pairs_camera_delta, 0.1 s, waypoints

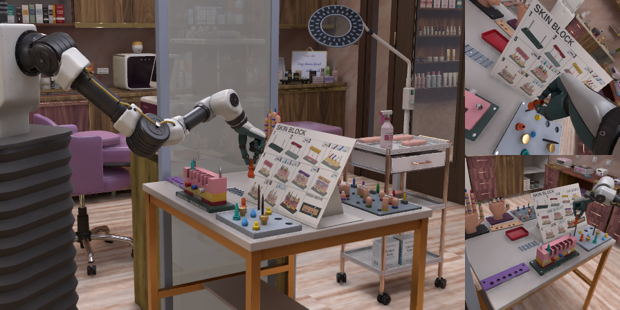R 60 17 2066, 0 98 19, 85 -10 51, 2, tips 15 35 124, 16 59 125, 6 45 64, -10 42 58, -22 41 52. Base. Camera 588, 0 -98 -19

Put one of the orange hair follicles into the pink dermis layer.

position x=-73 y=-12 z=+75 rotation rx=-0.1 ry=-7.1 rz=-1.1 grip=-1 thumb thumb_x=+1 thumb_y=+7 thumb_z=-2 index index_x=+1 index_y=-7 index_z=-2 middle middle_x=+0 middle_y=-1 middle_z=+0 ring ring_x=+0 ring_y=+0 ring_z=+0 little little_x=+1 little_y=-1 little_z=+1 | base forward=+0 left=+0 turn_left=+0.0
